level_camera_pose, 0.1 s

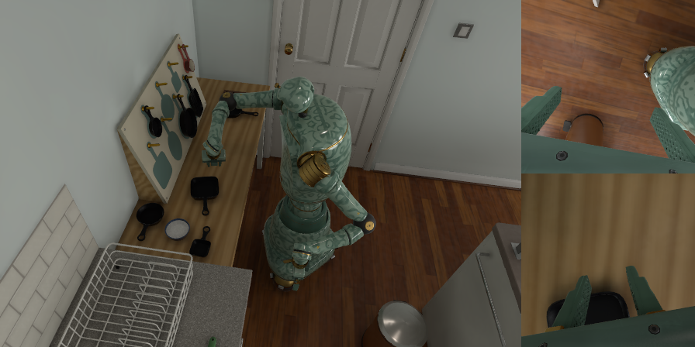R -179 1347 1297, -5 94 34, 99 1 13, 44. L 221 1522 784, -2 100 0, 10 0 100, 110. Base. Camera 2218, 3 73 68, 100 -4 0
R455837574495594534599501513044 L555880446498600500510500600110 B500500500

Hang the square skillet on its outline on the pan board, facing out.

B519557499
